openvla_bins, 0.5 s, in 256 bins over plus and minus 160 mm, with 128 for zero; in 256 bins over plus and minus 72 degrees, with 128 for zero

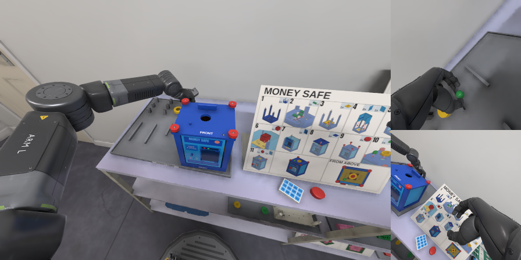R 306 12 174, 1 47 88, -6 -88 47, 40, tips 15 19 124, 24 74 126, 6 74 125, -10 40 66, -21 39 59. L -36 -108 695, 3 69 73, -44 66 -60, 30, tips 15 -24 124, 24 -69 125, 6 -69 125, -10 -41 66, -22 -39 59. Base. Head 12 38. Camera 469, -3 -68 -73

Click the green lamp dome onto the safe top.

128 128 128 128 128 128 106 128 128 128 128 128 128 128 128 128 128 128 128 128 128 128 129 132 133 128 128 129 65 128 125 128 128 130 128 128 130 128 128 128 128 128 128 128 128 128 128 128 128
